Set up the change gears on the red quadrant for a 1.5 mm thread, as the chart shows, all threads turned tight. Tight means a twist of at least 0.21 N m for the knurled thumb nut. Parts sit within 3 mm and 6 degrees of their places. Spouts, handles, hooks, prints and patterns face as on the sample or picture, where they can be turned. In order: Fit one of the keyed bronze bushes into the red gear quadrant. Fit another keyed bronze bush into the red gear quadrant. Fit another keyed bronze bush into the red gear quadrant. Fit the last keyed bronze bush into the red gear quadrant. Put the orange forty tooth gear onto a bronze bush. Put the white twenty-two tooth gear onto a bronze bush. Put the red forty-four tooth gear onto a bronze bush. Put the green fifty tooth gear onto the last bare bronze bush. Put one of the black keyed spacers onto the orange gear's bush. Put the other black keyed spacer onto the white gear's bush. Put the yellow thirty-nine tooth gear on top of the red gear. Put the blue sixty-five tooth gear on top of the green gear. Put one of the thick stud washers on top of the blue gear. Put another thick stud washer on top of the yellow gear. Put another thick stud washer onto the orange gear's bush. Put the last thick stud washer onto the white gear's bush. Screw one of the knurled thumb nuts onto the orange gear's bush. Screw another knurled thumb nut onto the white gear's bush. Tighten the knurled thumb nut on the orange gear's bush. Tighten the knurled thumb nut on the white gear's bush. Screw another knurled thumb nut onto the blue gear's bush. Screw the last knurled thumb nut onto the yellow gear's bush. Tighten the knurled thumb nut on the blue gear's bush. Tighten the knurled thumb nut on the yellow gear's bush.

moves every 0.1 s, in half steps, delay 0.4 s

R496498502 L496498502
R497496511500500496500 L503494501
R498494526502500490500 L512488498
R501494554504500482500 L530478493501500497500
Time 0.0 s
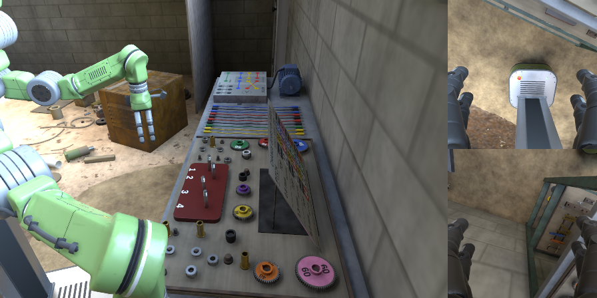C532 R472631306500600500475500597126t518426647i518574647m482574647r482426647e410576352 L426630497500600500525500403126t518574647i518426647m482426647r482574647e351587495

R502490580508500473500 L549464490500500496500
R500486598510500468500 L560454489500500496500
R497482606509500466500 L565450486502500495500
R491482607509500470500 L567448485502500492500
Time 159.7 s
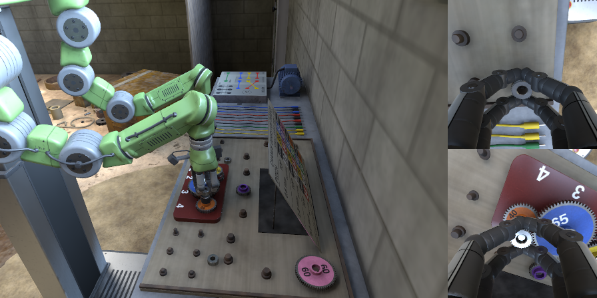C532 R482641422500600500478500598000t520497646i518506646m482505645r482495645e409601413 L476655524500600500402500521000t519504645i518493645m482495645r482505646e403613510

R496498500500620500500
R496498500500618500500
R496500500500618500500t499525483i500463474m500464474r500535475
R496500500500618500500t499517489i500472483m500473483r500526484
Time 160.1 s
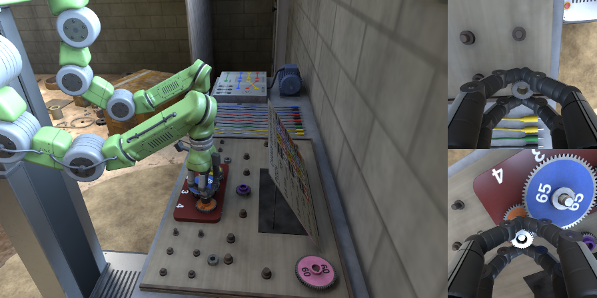C532 R483641422500600500561500579000t520497646i518506646m482505645r482495645e411605413 L476651523500600500402500521000t520503645i518493645m482495645r482505646e403611510

R496498500500610500500t499501497i500492495m500494495r500506496
R496500502500570500500t499488500i500507500m500509500r500491501
Rt499488501i500510501m500510501r500489502
Ri500511502m500509502r500489502
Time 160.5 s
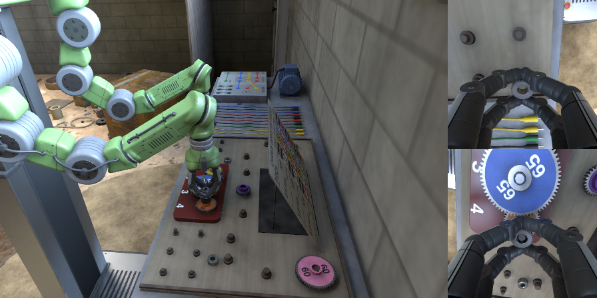C532 R483642422500600500600500503000t520497646i518506646m482505646r482495645e411607413 L476651523500600500402500521000t520503645i518493645m482495645r482505646e403611510

Ri500509502m500507502r500491502
R497498499500492500500i500503501m500503501r500497501 L499498498
R497494499500450500500i500499500m500501500 L501492484500502500500
R497490499500406500500r500501500 L502486465500506500500
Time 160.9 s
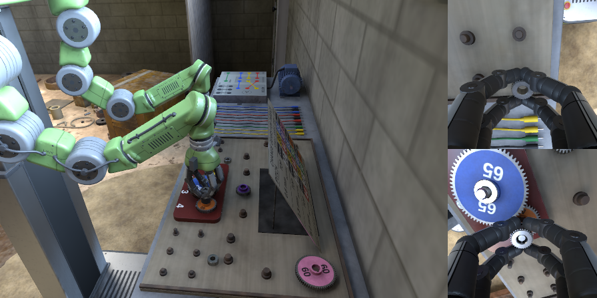C532 R483642422500600500588500452006t519488645i518510645m482511645r482491645e411607413 L476651523500600500402500521000t520503645i518493645m482495645r482505646e403611510

R497490499500384500500e500488500 L506478438500516500500e505480488
R496496497500380500500 L508470417500524500500
R497498499502378499500 L510464404500530500500
R497500499500380500500 L511466401500534500500t499482490i500527484m500528483r500471482
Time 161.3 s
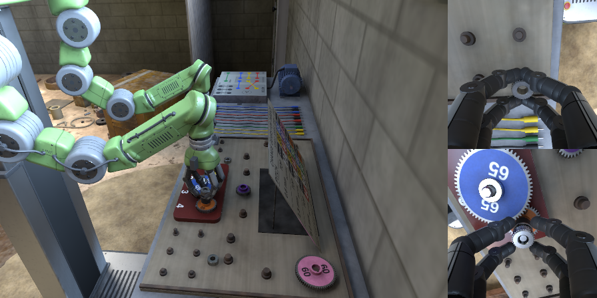C532 R482641422500600500594500466017t519484646i518517647m482516647r482483647e411606413 L477651522500600500402500521000t520503645i518493645m482495645r482505646e404611509

R499498498500380500500 L511464401498538501500t499479487i500530480m500531479r500468478
R497498499500380500500 L509464402498538501500t499477485i500533477m500534476r500465475
R497498499500380500500 L510464404497536499500t499476484i500535475m500536474r500463473
R497498499500380500500 L510468408499534498500
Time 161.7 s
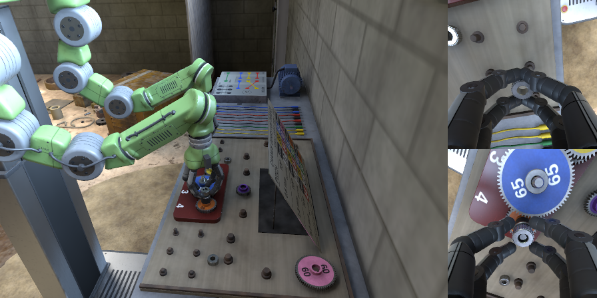C532 R482640422500600500586500550016t519484646i518516647m482516647r482484647e410603413 L479645506500600501407500537000t520503645i518493645m482495645r482505646e405607506

R498498501500380500500 L509474418500526500500
R498498501500380500500 L506482431498518501500
R498500501500380500500 L504494452497512499500
R497500499500380500500 L501506472
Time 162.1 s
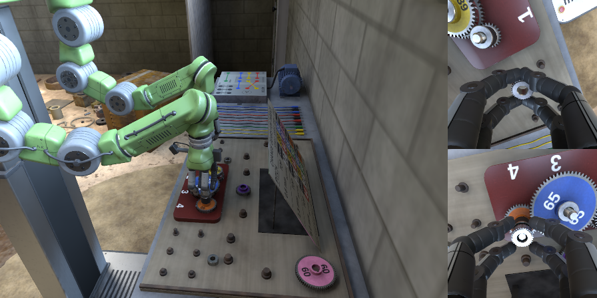C532 R482640422500600500515500599016t519484646i518516647m482516647r482484647e409599413 L481638485500600500421500561000t520503645i518493645m482495645r482505645e410601501

R497498499501380497500 L498512488499502498500
R496498502502380499500 L498512496
R496498502500380500500 L498514501
R498498501500380500500 L498514501
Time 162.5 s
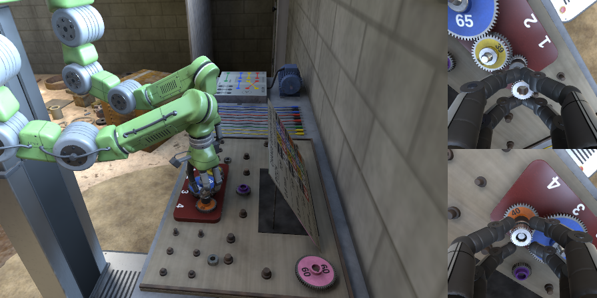C532 R482640422499600500432500574016t519484646i518516647m482516647r482484647e408595413 L483635470500600501431499572000t520502645i518493645m482495645r482505645e415598495

R500498500499380498500 L498518501
R499498498499378498500t500502500i500497500m500497500r500504500e500490500 L498516501
R497500499500380500500t500505500i500495500m500495500r500506500 L498510501
R497498499500380500500i500495500m500495500r500506500e502498499
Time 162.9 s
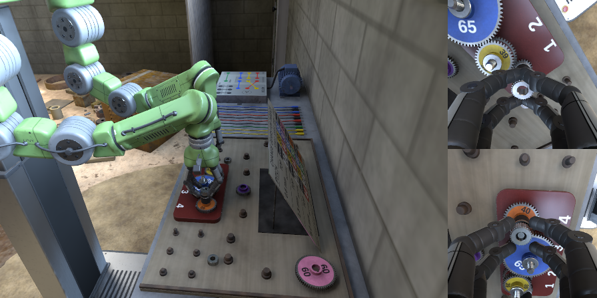C532 R482640422500600500400500494016t519484646i518516647m482516647r482484647e407591412 L484638468500600500432500573000t520502645i518493645m482495645r482505645e415601495

R496498502500380500500t500505500i500495500m500494500r500506500e503506501
R496498502500388500500t500505500i500495500m500494500r500506500
R498498501500430500500t499499500i500499499m500494499r500506499 Lt498481489i500528483m500529482r500470481
R498500501500474500500t499500500i500497499m500498499r500502499 Lt498483490i500527484m500527483r500471482
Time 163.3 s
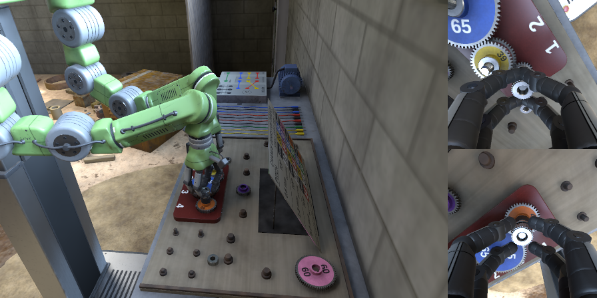C532 R482640422500600500443500418012t519486646i518514647m482514647r482486647e406588412 L484641468500600500431500573000t520502645i518493645m482495645r482505645e415603495

Rt499510495i500483491m500485492r500516491 Lt498480488i500530481m500531480r500468479
R496498502t500519490i500471484m500474484r500527483 Lt499477485i500533477m500534476r500465475
R496498502500508500500t500520489i500471483m500473483r500528482 L499498503500508500500t499479486i500531479m500532478r500467477
R496496502500550500500m500477486r500524486 L498498501500550500500t499481488i500528482m500529481r500470480
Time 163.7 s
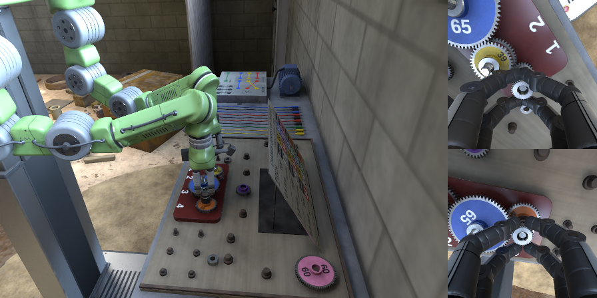C532 R482640422500600500513500401004t519491647i518511647m482508647r482492647e406588412 L484641468500600500431500573000t520503645i518493645m482495645r482505646e415604495

R496496502500594500500t499518490i500471482m500474483r500527483 L498498501500594500500t498479487i500532479m500532478r500466477
R496496502500618500500t499520488i500468479m500470480r500530480 L498498501500616500500t498476484i500535475m500535474r500463473
R496496502499622498500t499522486i500465475m500467476r500533475 L498498501500620500500
R496496502499622498500r500534475 L498498501500622500500
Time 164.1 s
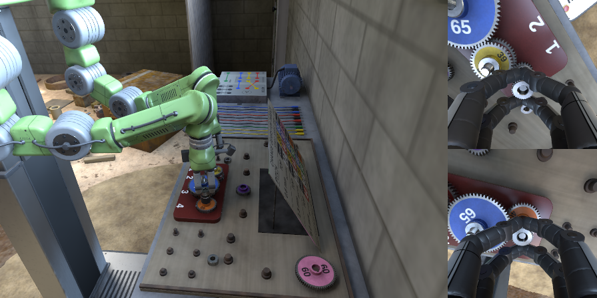C532 R482641422500600500513500401000t519495644i518507645m482503644r482497644e406588412 L484641468500600500433500574000t520503645i518493645m482495645r482505646e415603495

R498496501500622500500 L498498501500622500500
R498496501500622500500 L498498501500622500500
R498496501500622500500 L498498501500620500500
R498496501500620500500 L498498501500620500500
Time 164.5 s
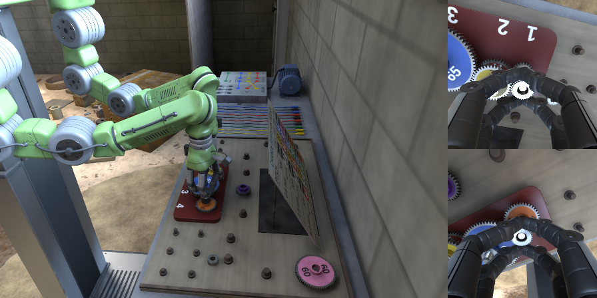C532 R482641422500600500440500420000t520496644i518506645m482503644r482497645e407592412 L484641468500600500503500600000t520502645i518493645m482495645r482505646e414600495

R498496501500620500500 L498498501500620500500e496468502
R497496499499620498500 L498498501500620500500
R497496499499620498500r500535474e504512500 L498498501499620498500e500490500
R497496499500622500500e504502500 L498496501499620498500e500506500
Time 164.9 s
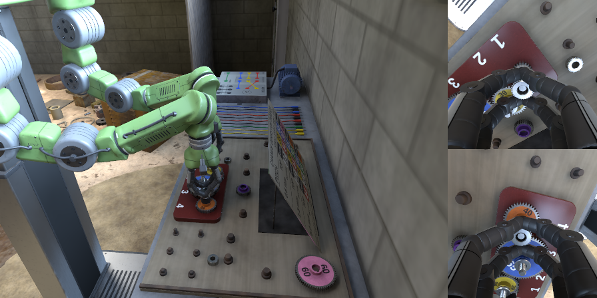C532 R482641422500600500400500497000t520496644i518505645m482503644r482496645e408597412 L483641468500600500580500560000t520502645i518493645m482495645r482505645e413596496

R496496497501622502500m500468477e504494500 L500498500502620499500e504508498
R496496497500620500500e502494499 L500498500502620499500e505506497
R495496498500620500500t499522486 L498496501499620498500
R495496498500620500500i500465475e502500499 L500498500499620498500e501496502
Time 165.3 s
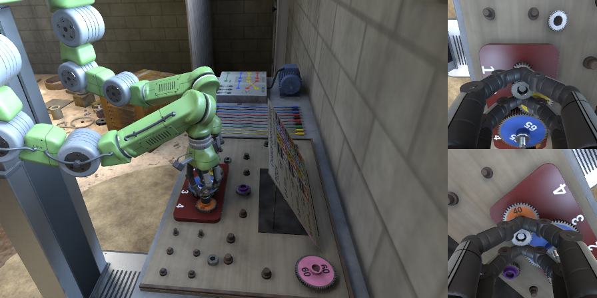C532 R482641422501600500435500576000t520496644i518505645m482503644r482496645e409601413 L483641468500600500597500475000t520502644i518493645m482495645r482505645e412591496

R495496498500620500500e500494500 L500498500500620500500t499477485i500535476m500535475r500464474e504502498
R493496499500620500500e502496499 L500496500500620500500t499485490i500526484m500526483r500474482e508506498
R494496501502620499500e502500499 L500498500500612500500t499501498i500507496m500506496r500494495e502486499
R494496501502622499500m500467476 L500498500499572498500t499512502i500493501m500491501r500509501
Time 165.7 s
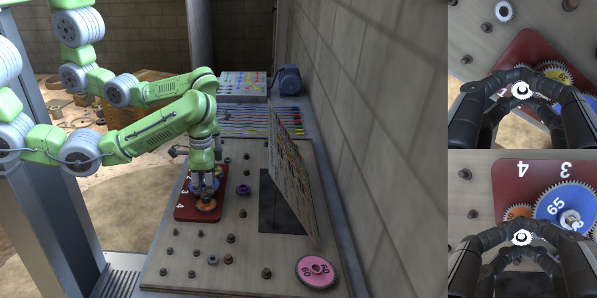C532 R483641422500600500518500598000t520496644i518506645m482503644r482497645e409601413 L483641468500600500542500409000t520502645i518493645m482495645r482505645e412592496

R494496501502620499500i500465476m500468477r500534475 L499498498499526498500t499512502i500491501m500489501r500510501
R494496501503620501500t499515491i500474484m500477485r500525483 L499496498t499511502i500491502m500489502r500511502
R494496501501612502500t499500499i500493496m500496497r500505496 Lt499506501m500492501r500510501
R495496503500572500500t499489502i500508501m500511502r500489501 Lt500502500i500498501m500497501r500506501
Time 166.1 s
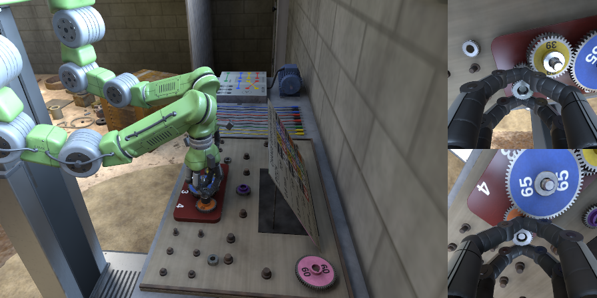C532 R483641422500600499588500548000t520496644i518506645m482503644r482497645e409601413 L483641469499600500458500409000t520504644i518493645m482495645r482506645e412591496

Rt499489502i500510501m500513502r500486502 Lr500501500
R495496503t499489503i500511502m500514503r500484503 Lt500499500m500501500r500498500
Ri500509501m500511502r500487502
Rt499498501i500503501m500503501r500496501
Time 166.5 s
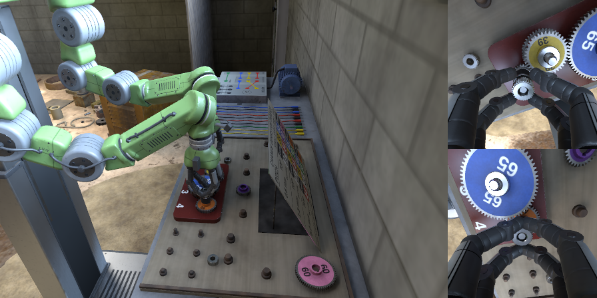C532 R483641422500600500593500464000t520495644i518506645m482504644r482498644e410605413 L484641468500600500447500415016t519516646i518484646m482484646r482516647e412590496

Rt500501500i500499500m500499500r500501500
L500500500
R500500500 L500500500
hold
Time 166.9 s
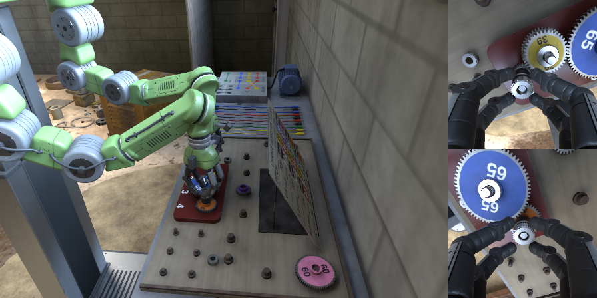C532 R482640422500600500588500453017t519483647i518517647m482517647r482483647e410605413 L483641468500600500448500415016t519516646i518484647m482484647r482517647e412590496

Rr500501500
hold
hold
R497498499500452500500 L496494502500450500500
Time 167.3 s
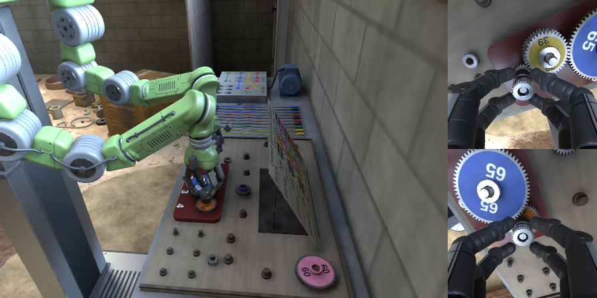C532 R482641422500600500588500453016t519484647i518517647m482517647r482483647e410605413 L484641468500600500448500415016t518516646i518484647m482484647r482516646e412590496

R497498499500402500500 L496490500500400500500
R497498499500380500500 L496492500500382500500
R498498501500380500500 L497496499500382500500
R498498501500380500500 L498500501500380500500
R498500501500380500500 L498500501500378500500
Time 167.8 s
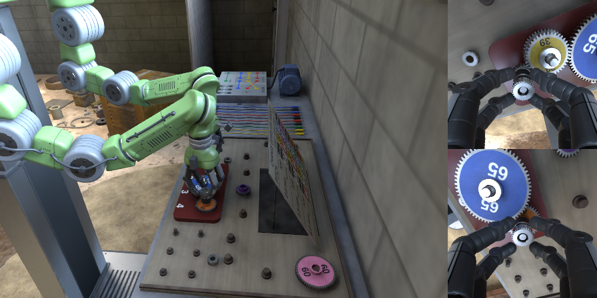C532 R482641422500600500594500465016t519484647i518516647m482517647r482484647e410605413 L484641469500600500460500408016t518516646i518484647m482484647r482516646e412590496

R497500499500380500500 L498498501502378499500
R499498498500380500500 L498498501500380500500
R497498499499378498500 L497498499500380500500
R498498501499380498500 L497500499500380500500
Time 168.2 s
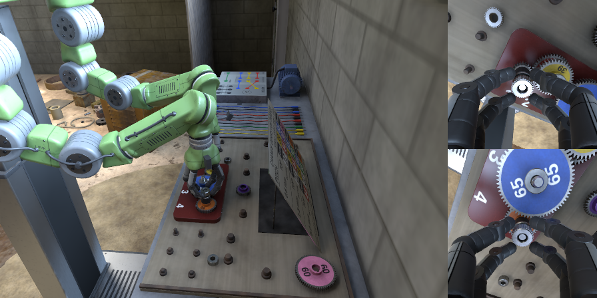C532 R482641422500600500586500551016t519484647i518516647m482517647r482484647e409601413 L484640468500600500545500411016t518516646i518484647m482484647r482516646e413595496

R498498501500380500500 L497498499500380500500
R498498501500380500500 L498498501500380500500
R498498501500380500500 L498500501500380500500
R497500499500380500500 L500500500500380500500
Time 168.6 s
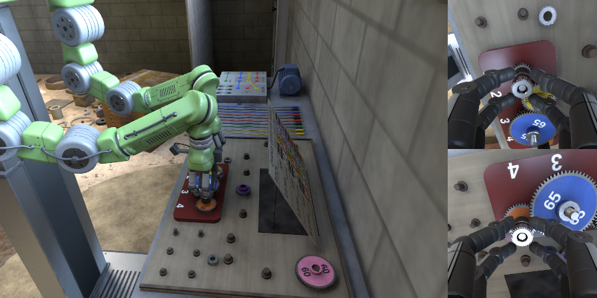C532 R482641422500600500514500599016t519484647i518516647m482517647r482484647e408597412 L483640469500600500598500480016t518516646i518484647m482484647r482516646e414599495

R497498499499380498500 L498498501500380500500
R498498501499380498500 L498498501500380500500
R498498501500380500500 L497498499500380500500
R498498501500380500500 L497500499500380500500
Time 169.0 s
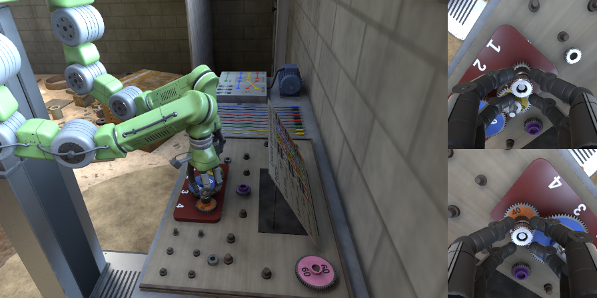C532 R483641422500600500440500580016t519484647i518516647m482517647r482484647e407593412 L483640469500600500584500555016t518516646i518484647m482484647r482516646e415604495

R497498499499380498500 L498500501500380500500
R496498500500380500500t500504500i500497500m500497500r500503500 L498498501500380500500t500497500i500503500m500503500r500497500
R497498499500380500500t500506500i500494500m500495500r500505500 L498498501499380498500t500495500i500506500m500505500r500495500
R498498501500380500500t500506500m500495500r500505500 L498500501499380498500
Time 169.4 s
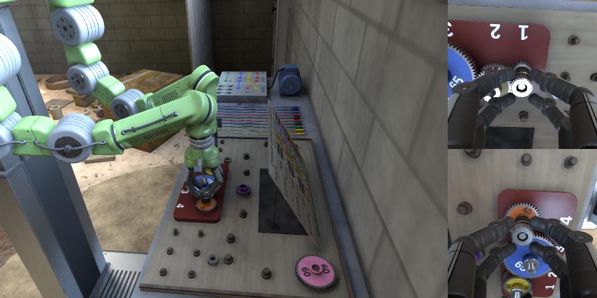C532 R482641422500600500400500493016t519484647i518516647m482517647r482484647e407589412 L484640469500600500499500600016t518516646i518484647m482484647r482516646e416606494

R498500501500378500500t500506500i500494500m500495500r500505500 L498498501500378500500t500495500i500506500m500505500r500495500
R498500501500396500500t500506500i500494500m500495500r500505500 L498496501500396500500t500501500i500506500m500505500r500495500
R498498501500478500500t500501500i500499500m500495500r500505500 L498498501499478498500t500501500i500501500m500505500r500495500
R498498501500568500500m500494500r500501500 L498500501499568498500m500505500r500495500
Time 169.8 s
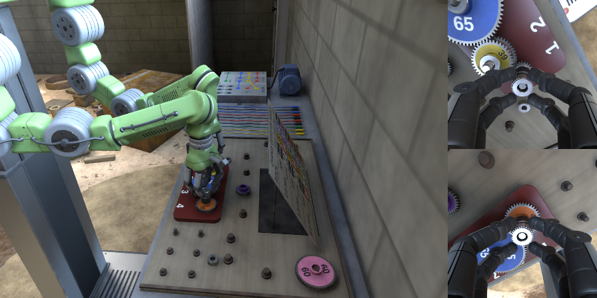C532 R482641422500600500443500418010t519487647i518514647m482514647r482486647e406585412 L484640469500600500421500562011t518513647i518486647m482486647r482514647e416606494

R498500501499612498500t499508497i500489496m500490496r500509496 L496500502500612500500t500498499i500503498m500502499r500498499
R497500499499620498500t499519490i500474486m500475486r500524486 L497498499500620500500t500488495i500520491m500515492r500484492
R497498499500620500500t499528483i500462474m500464474r500536475 L497498499500622500500t500478489i500534480m500528482r500471481
R498498501502622499500t499528481i500461471m500463472r500537473 L498498501500622500500t500473484i500541471m500536474r500463473
